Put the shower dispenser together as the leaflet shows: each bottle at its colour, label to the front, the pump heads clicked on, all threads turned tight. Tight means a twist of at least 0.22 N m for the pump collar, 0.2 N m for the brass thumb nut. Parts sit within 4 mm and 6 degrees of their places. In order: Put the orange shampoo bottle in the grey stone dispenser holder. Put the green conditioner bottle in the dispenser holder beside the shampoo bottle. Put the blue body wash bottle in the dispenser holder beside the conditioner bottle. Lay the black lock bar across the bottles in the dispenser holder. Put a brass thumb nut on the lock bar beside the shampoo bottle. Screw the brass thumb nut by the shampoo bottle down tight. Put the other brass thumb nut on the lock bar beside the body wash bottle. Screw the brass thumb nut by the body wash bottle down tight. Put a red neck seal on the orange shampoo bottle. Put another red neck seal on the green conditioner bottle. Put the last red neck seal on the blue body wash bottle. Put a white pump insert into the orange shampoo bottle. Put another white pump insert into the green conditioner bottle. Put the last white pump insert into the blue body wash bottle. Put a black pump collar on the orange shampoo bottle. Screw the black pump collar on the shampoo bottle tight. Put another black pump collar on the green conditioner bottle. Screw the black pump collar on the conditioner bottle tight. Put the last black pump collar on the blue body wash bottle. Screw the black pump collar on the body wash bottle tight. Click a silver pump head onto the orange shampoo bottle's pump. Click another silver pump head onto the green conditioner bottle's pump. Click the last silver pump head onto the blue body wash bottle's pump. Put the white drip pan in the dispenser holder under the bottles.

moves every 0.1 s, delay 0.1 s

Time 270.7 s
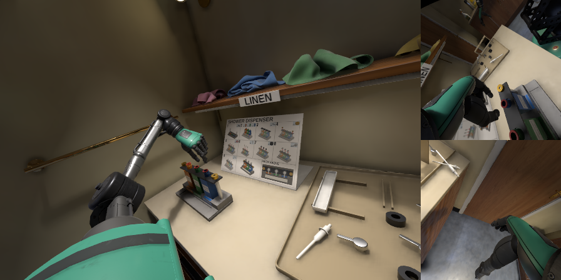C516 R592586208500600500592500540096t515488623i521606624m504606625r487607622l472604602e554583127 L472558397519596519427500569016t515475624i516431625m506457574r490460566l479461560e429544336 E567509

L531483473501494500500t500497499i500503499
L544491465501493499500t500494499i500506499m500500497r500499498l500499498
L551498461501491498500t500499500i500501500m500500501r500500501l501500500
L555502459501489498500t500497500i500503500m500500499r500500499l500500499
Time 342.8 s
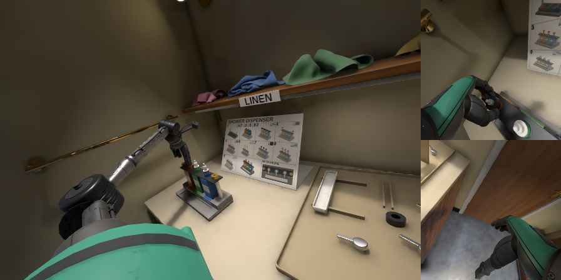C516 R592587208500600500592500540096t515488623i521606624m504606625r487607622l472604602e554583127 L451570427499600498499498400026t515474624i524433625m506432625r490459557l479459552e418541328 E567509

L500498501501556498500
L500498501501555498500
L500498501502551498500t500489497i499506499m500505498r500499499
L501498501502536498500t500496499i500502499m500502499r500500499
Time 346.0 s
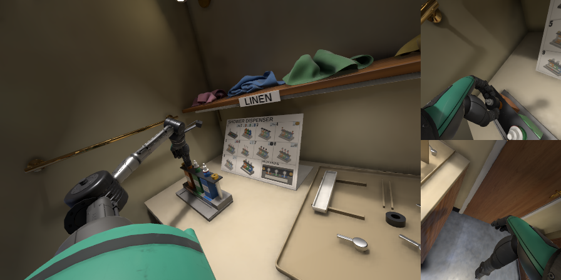C516 R592587208500600500592500540096t515488623i521606624m504606625r487607622l472604602e554583127 L451570427499600498511498401026t516473624i524433625m506431625r490458556l478458551e419539329 E567509

L499498501501551498500t498485496e493511494
L500498501501552498500
L500498501502552498500
L500498501502551498500
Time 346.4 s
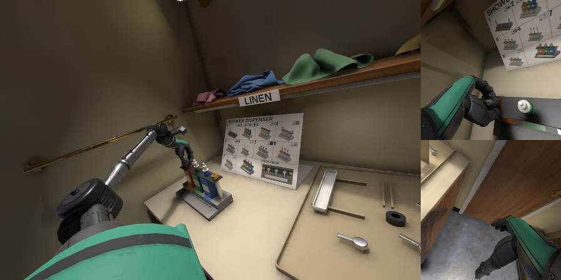C516 R592586208500600500592500540096t515488623i521606624m504606625r487607622l472604602e554583127 L450570427500600498443498418026t516474624i524433625m506431625r490458556l478458551e419542329 E567509

L500498501502542499500t500492498i500503500m500504499
L500498501501526499500t500499500i500499500m500499500
L500498501500501499500t500501500
L500498501500474500500t499501500i500498500m500498500
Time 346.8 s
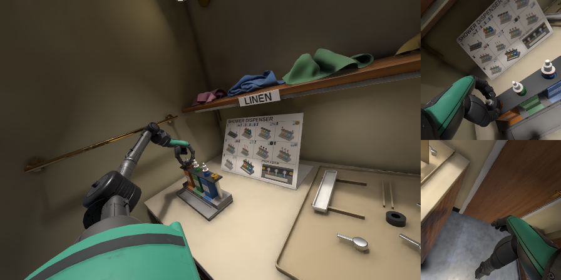C516 R592586208500600500592500540096t515488623i521606624m504606625r487607622l472604602e554583127 L450570427500600498426499432030t517476624i524432625m506431625r490458556l478458551e426542334 E567509

L500499500500455501500t499501500i500498500m500497500e470499478
L501500499500448500500t499501500i500497500m500497500
L502500499500447500500t500502500i500497500m500497500
L501501500499447500500t500503500r500501502l500501501e499491498
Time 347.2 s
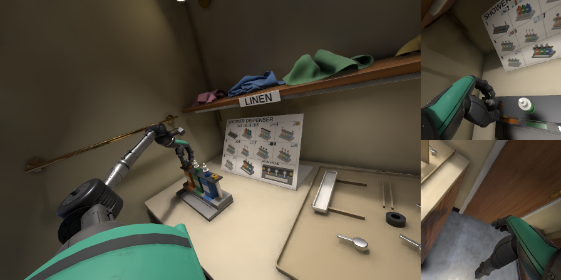C516 R592587208500600500592500540096t515488623i521606624m504606625r487607622l472604602e554583127 L451570427499600499488499401035t516478624i524428625m506427625r490458556l478458551e417540327 E567509

L501500501499447500500t499503500i500498500r500501504l501502503
L500500501499447500500i500498500m500499500l501502506
L500501500499447501500r500501506l500500504
L500500500499446501500l500500502
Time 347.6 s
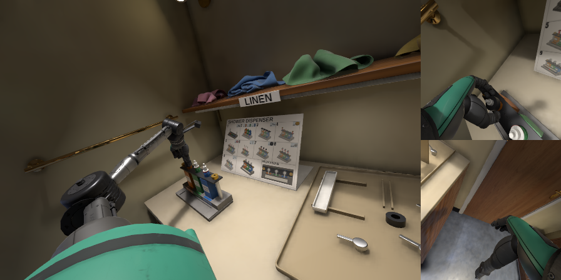C516 R592587208500600500592500540096t515488623i521606624m504606625r487607622l472604602e554583127 L451570427501600499550499413039t515480624i524426625m506426625r490459561l479460556e423538332 E567509

L500500500499446501500t500494500i500505500m500506500r500501505l500501504
L500501501499446500500t500495500i500509500m500510500
L500502500498459500500t500495500i500504500m500505500
L501502498t500501500i500504500m500505500
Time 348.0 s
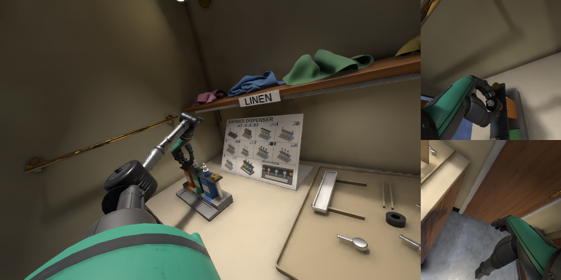C516 R592587208500600500592500540096t515488623i521606624m504606625r487607622l472604602e554583127 L451570428501600500594499465029t515477625i524433625m506432626r490460566l478461560e441541342 E567509

L500501498498496501500t501496499i499500500m500502499l501500500
L500501498t501489498i499504499m500506498r500499498l501499498
Lt501486497i499504499r500500497
Lt501488497m500506498r500500497l501500497
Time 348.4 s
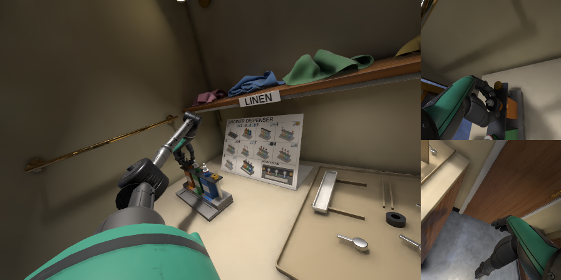C516 R592587208500600500592500540096t515488623i521606624m504606625r487607622l472604602e554583127 L451570427500600499595500468027t515475624i523433625m506433625r490459564l479460558e443542343 E567509

Lt501487497i500506499m500507498r500500497l501500497
L500500500500503499500t501485496i499508498m499509497r500500497
L500500500501520499500t501484496m499510497r500500497l500500498
L500500500501538500500r500500497l500500498e456491480
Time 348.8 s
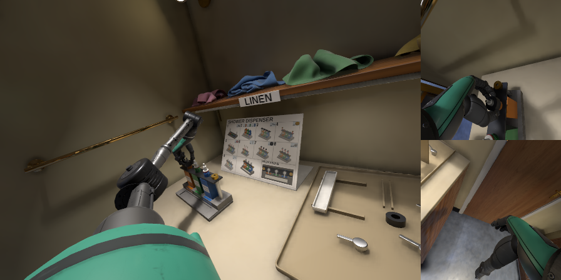C516 R592587208500600500592500540096t515488623i521606624m504606625r487607622l472604602e554583127 L451570427500600499591499459026t515474624i523434625m506433625r490460561l479460555e439541341 E567509

L500500499500548500500t500484496m500509497l500500498
L500500499500549499500r500499497l500499498
L500500499500538499500
L500499499501526499500
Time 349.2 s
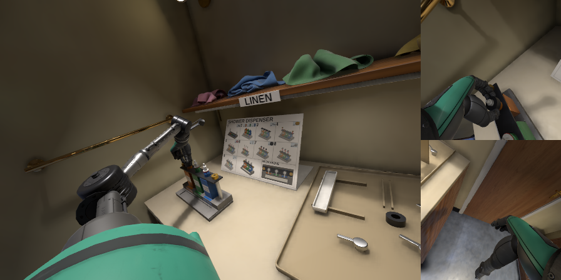C516 R592586208500600500592500540096t515488623i521606624m504606625r487607622l472604602e554583127 L451570427499600499551499414026t516474624i523434625m506433625r490459558l479460553e424537332 E567509

L500499500501519499500t499484496r499499499l500499499
L500499500500517499500
L500499500500517499500
L500499500500519499500r500499499l500499499e492505493
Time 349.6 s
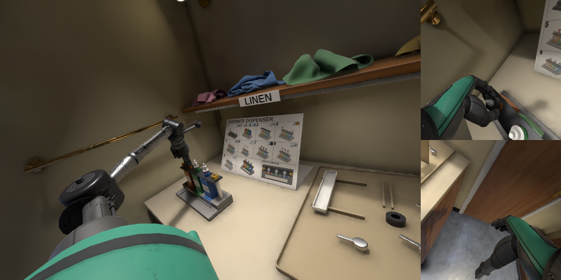C516 R592586208500600500592500540096t515488623i521606624m504606625r487607622l472604602e554583127 L451570427500600499527499404026t515474624i523434625m506433625r490458557l478459552e420537329 E567509

L500499499501530499500
L500499499501542499500
L499499500501549499500
L499499500501551499500
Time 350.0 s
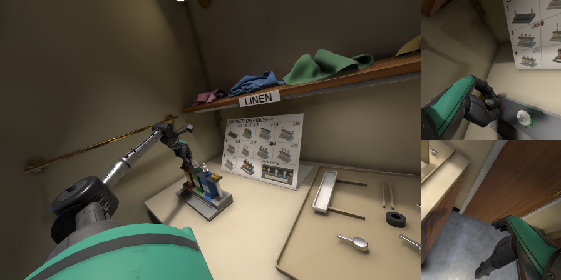C516 R592586208500600500592500540096t515488623i521606624m504606625r487607622l472604602e554583127 L451571427500600499467499406026t515474624i523434625m506433625r490458556l478458551e417540327 E567509

L500498500501551499500
L500498500501548499500t499488497i500506498m500507497r500499500
L500498501501534499500t500496499i500502499m500502499r500499500
Lt500501500i500499500m500499500r500501500
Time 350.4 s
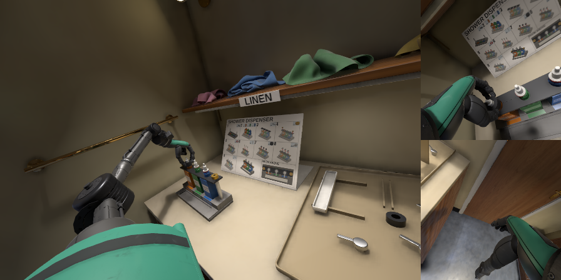C516 R592586208500600500592500540096t515488623i521606624m504606625r487607622l472604602e554583127 L451571427500600499424499435027t515476624i524434625m506433625r490457556l478458551e426542334 E567509

L500498500500487501500i499498500m500498500r500501500e490504492
L500499499499463501500t499501500i500497500m500497500
L500501499499450501500t499501500i500497500m500497500
L500501499500447501500t500504500i500495500m500494500r500500501l500501501
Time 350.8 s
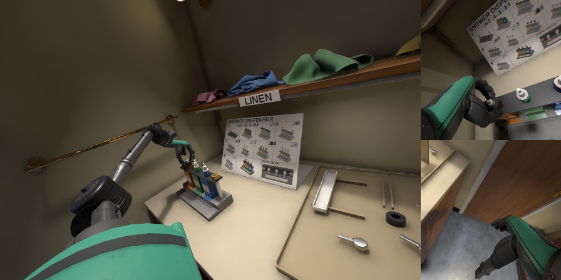C516 R592586208500600500592500540096t515488623i521606624m504606625r487607622l472604602e555583127 L451570427500600498462498408033t515478624i524430625m506429625r490458556l478458551e419542329 E567509

L501501499500447501500r500502503
L501500500500447500500t500502500i500497500r500501506l500501504
L500500501499447500500r500501504l501502506e514494511
L500500501499446500500i500499500r500500503
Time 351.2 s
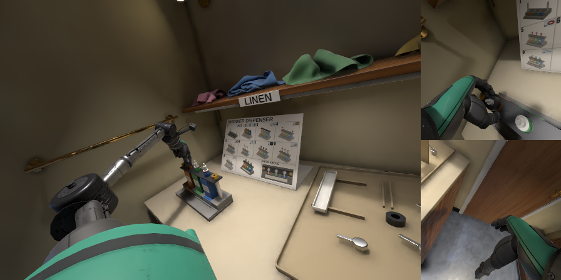C516 R592586208500600500592500540096t515488623i521606624m504606625r487607622l472604602e554583127 L451570427501600499533499406040t515481624i523426625m506425625r490460561l478460556e419537329 E567509

L500500501499446501500r500500502l500500503
L500501500499447501500t500496500i500502500m501503500r500500505l500500503
L500501500499447501500t500495500i500508500m501508500r500500504
L500501500498450501500t500495500i500509500m500505500
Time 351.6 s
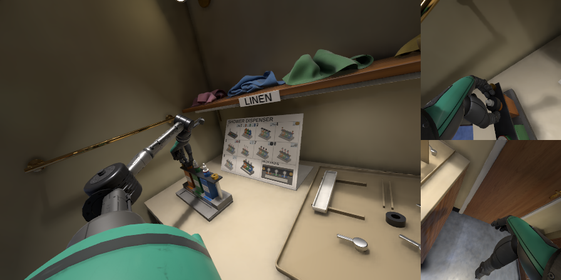C516 R592587208500600500592500540096t515488623i521606624m504606625r487607622l472604602e554583127 L451570428501600500588500453032t514478625i523431625m507430625r490460566l478460560e433539339 E567509

L501502499498469501500t501500500i500504500m500505500
Lt501500500m500502500
L499501498499500500500t501494499i500501500m500504499r500500499l501500499
Lt501487497i499504499m499506498r500500497l501500497
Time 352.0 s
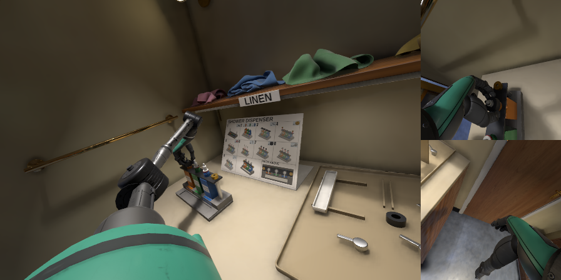C516 R592586208500600500592500540096t515488623i521606624m504606625r487607622l472604602e554583127 L451570427500600499595500469029t515477624i524433625m507432626r490460566l479460560e443542343 E567509

Lt500490498i500503499m500505498
Lt500490498i500504499m500505498r500500497l501500497
Lt500490498m500506498r500500497l500500498
L500499500500510500500r500500497l500500498
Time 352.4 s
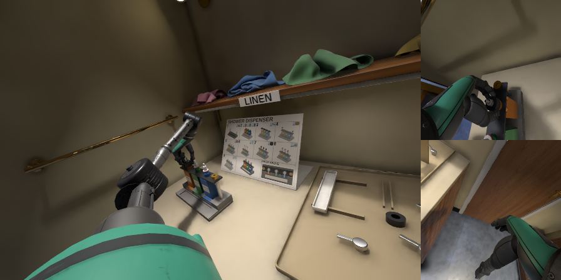C516 R592587208500600500592500540096t515488623i521606624m504606625r487607622l472604602e554583127 L451570427500600499595499468027t516475624i524434625m507432625r490460562l479460556e443542343 E567509

L500499500501529500500r500500497l500500498
L500499499501545499500i499505499r500500497l500499498e451488476
L499499498500550499500t500489498l500499498
L500500499500551499500t500488497i499506499m500507498r500499498l500499498
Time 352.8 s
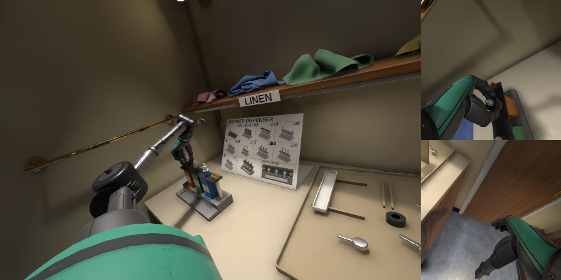C516 R592586208500600500592500540096t515488623i521606624m504606625r487607622l472604602e554583127 L451570427500600499567499425027t516475624i524433625m506432625r490460559l479459553e428538335 E567509

L500499499501551499500t499486496i499507498m500508497l500499498
L500499499501551498500r499499498
L500499500501551498500m500509497r499499499l500499499
L500498500501551499500e493512496
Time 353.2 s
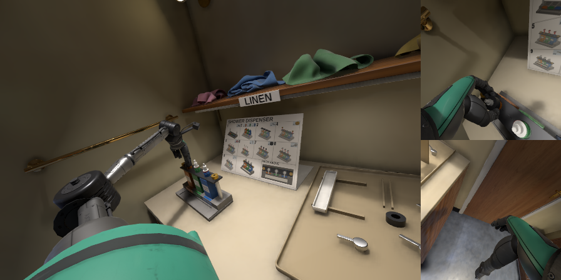C516 R592586208500600500592500540096t515488623i521606624m504606625r487607622l472604602e554583127 L451571427500600498502498400026t516474624i524434625m506432625r490459557l478458551e417537327 E567509

L500498500501552499500r500498499
L500498500501552498500
L499498501502551498500
L500498500502542498500t500493498i499503499m500504498
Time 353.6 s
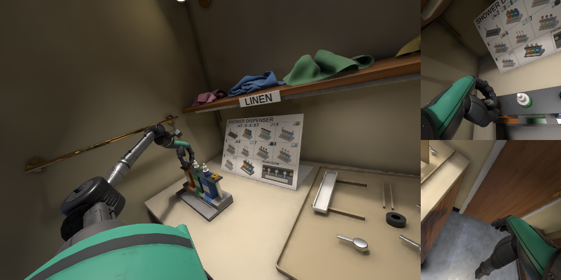C516 R592587208500600500592500540096t515488623i521606624m504606625r487607622l472604602e554583127 L451571427500600498436498423026t516475624i524434625m507432625r490457556l478458551e422542331 E567509

L500498500501526499500t499500500i500499500m500499500r500501500
L500498500500500500500t499500500
L500498500500473501500t499501500i500498500m500498500
L499499499499455501500t499501500i500497500m500497500e470498477
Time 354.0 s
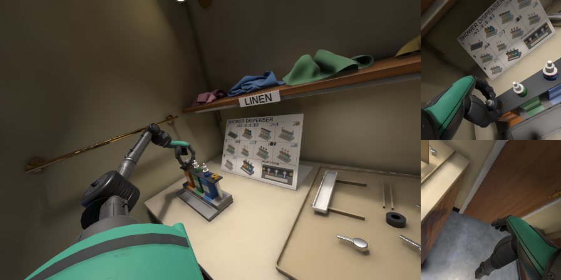C516 R592587208500600500592500540096t515488623i521606624m504606625r487607622l472604602e554583127 L451571427500600499432499427030t516477624i524433625m507431625r490458556l478458551e423542332 E567509

L500500499499448501500t500502500i500497500m500497500
L501501500499447500500t500503500i500496500m500496500
L501501500500447500500m500497500r500501502l500501502
L500500500500447501500i500497500r500501506
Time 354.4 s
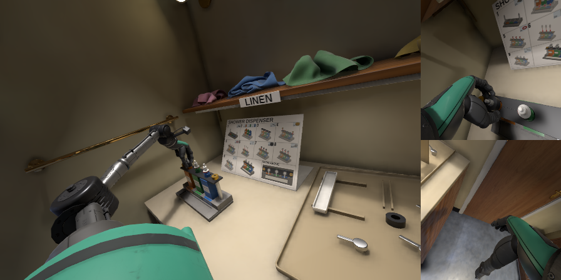C516 R592587208500600500592500540096t515488623i521606624m504606625r487607622l472604602e554583127 L451571427500600499497499400037t515480624i524428625m507427625r490458556l478458552e417538327 E567509

L500500500499447501500m500499500r500501506l501502505e520496517
L501500501499446501500r500501503l500501504
L500501501499446500500r500500502l500500503
L500501501499447501500t500495500i500505500m500505500r500500504l501501504
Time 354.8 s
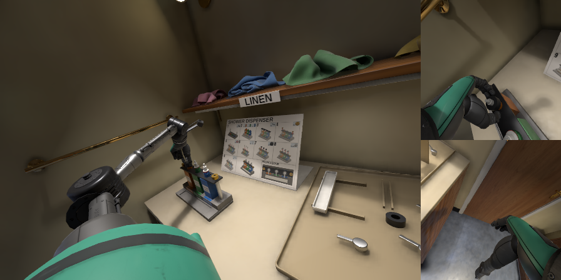C516 R592587208500600500592500540096t515488623i521606624m504606625r487607622l472604602e554583127 L451571427501600500572499431039t515480624i524427625m507426625r490460563l478460557e427537334 E567509

L499500500499447501500i500509500m500510500l501501503
L501501499498459501500i500504500m500505500
L501503498t500501500i500504500m500505500
Lt500497499i499500500m499502499
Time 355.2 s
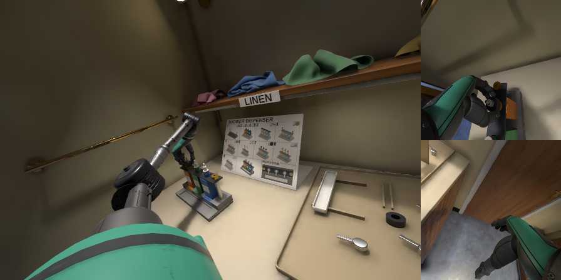C516 R592587208500600500592500540096t515488623i521606624m504606625r487607622l472604602e554583127 L451570427500600500595500469030t515477624i524433625m507431626r490460566l479461559e443542342 E567509

L500501498499501500500t501491498i499503499m499506498r500500498l500500498
Lt501484496i499506498m499507497r500500497
Lt501484496i500507498m500509497l501500497
Lr500500497
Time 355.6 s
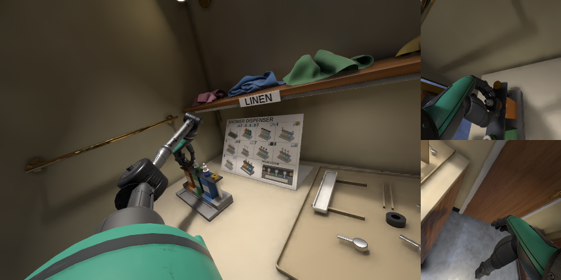C516 R592587208500600500592500540096t515488623i521606624m504606625r487607622l472604602e554583127 L451571427500600499595500468026t516474624i523434625m506432625r490460563l479461557e443542342 E567509

L500500499500503500500t500486497r500500497l501499498
L500499500500519500500l500500498
L500499500501538499500i499507499r500500497l500500498
L500499499501549499500e451486474
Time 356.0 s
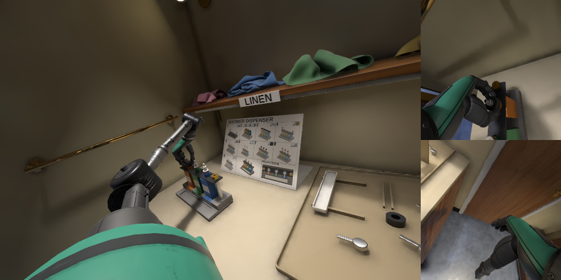C516 R592587208500600500592500540096t515488623i521606624m504606625r487607622l472604602e554583127 L451571428500600499584500445026t516475624i524434625m507433625r490460560l479461555e434539339 E567509

L500499498500551499500r500499497l500499498
L500500499500551499500
L500499499501551499500
L500499499501551498500t499486497i499507498r499499499l500499498
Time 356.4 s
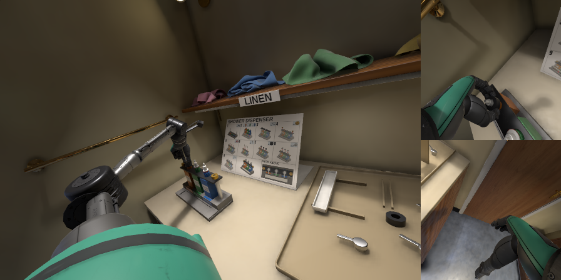C516 R592586208500600500592500540096t515488623i521606624m504606625r487607622l472604602e554583127 L451571427499600499528499404026t516474624i524434625m507432625r490459557l479460553e420536329 E567509

L500499500501551498500
L499499500501551498500
L499498500501551499500t499486496r500499499
L499498500501551499500
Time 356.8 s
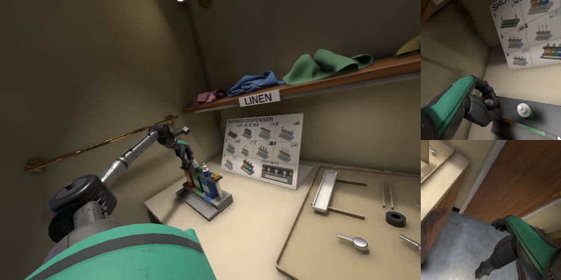C516 R592586208500600500592500540096t515488623i521606624m504606625r487607622l472604602e554583127 L451571427499600498459498409026t516474624i524434625m507432625r490458557l478459551e418539327 E567509

L499498501502549498500t499489498i499505499m500507498
L500498500502535498500t500496499i500502499m500502499
L500498499501515499500t500501500i500499500m500499500r500501501
L499498499499486500500i500498500m500498500e489502492
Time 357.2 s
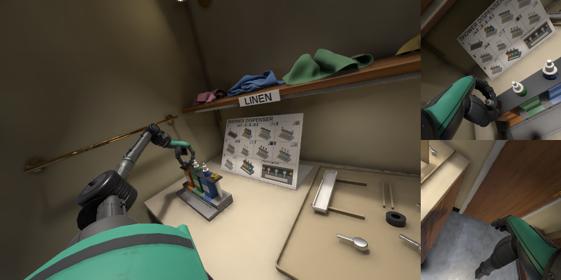C516 R592586208500600500592500540096t515488623i521606624m504606625r487607622l472604602e554583127 L451571427500600499421500438028t516476624i524434625m507432625r490458556l478459551e425541334 E567509

L499499500499462501500t500501500i500498500m500498500
L500500499499450501500t500502500i500497500m500498500
L501501499499447501500t500505500i500494500m500495500r500500501l500501501
L501501500500447500500t499504500i500494500r500500503l500501503
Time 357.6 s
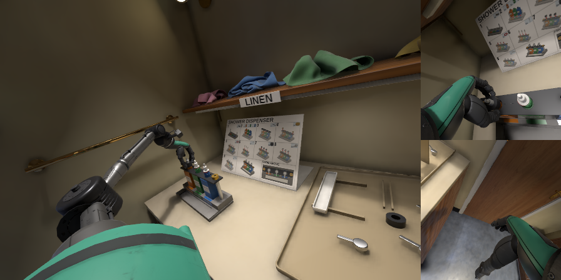C516 R592587208500600500592500540096t515488623i521606624m504606625r487607622l472604602e554583127 L451571427499600498470498404035t516479624i524429625m507428626r490459557l478459551e417539327 E567509

L501500500500447500500t499502500i500496500r500501503e504490502
L500500500499447500500r500501507l501501506
L500500501499446500500l501501504
L500501501499446501500l500500503
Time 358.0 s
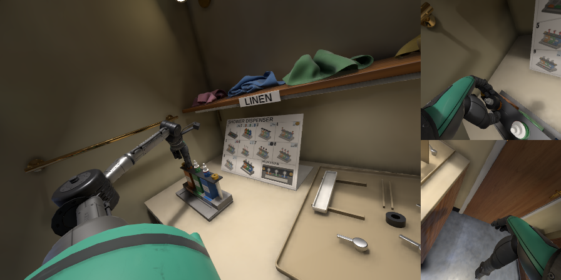C516 R592587208500600500592500540096t515488623i521606624m504606625r487607622l472604602e554583127 L451571427501600499551499414040t515481624i524425625m507425626r490460564l479461557e421535330 E567509

L500501500499447501500t500497500i500502500m499503500r500500502l500500503
L500500500499447501500t500495500i500508500m499506500
L500501500498450501500t500495500i500510500
L501503499498469501500t500496500i500505500m500506500
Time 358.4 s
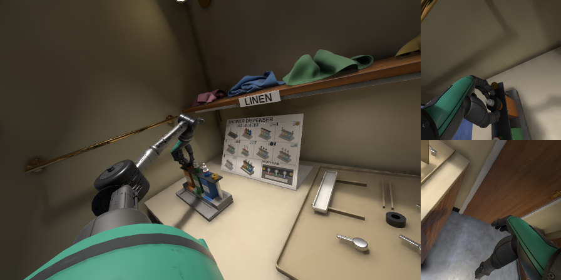C516 R592587208500600500592500540096t515488623i521606624m504606625r487607622l472604602e554583127 L450570428501600500592500460031t515477624i524432625m506430626r490460566l478461560e439540341 E567509

Lt500500499i499500500m500501500
L500501498499500500500t500494498i499502499m500503498r500500499l500500499
Lt501487497i499506498m500506497r500500497l501500497
Lt501484497i499508498m500508497
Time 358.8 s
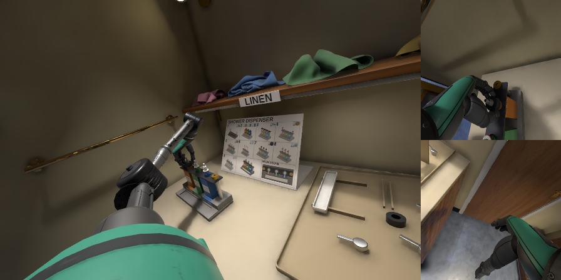C516 R592587208500600500592500540096t515488623i521606624m504606625r487607622l472604602e554583127 L451571427500600499595500469027t516475623i524433625m506432625r490460565l479461559e443542342 E567509

Li499508498r500500497l501499497
Lm500508498r500500497l501500498
L500499500500511500500i499509498l500500498
L500499500500530500500r500500497l500500498
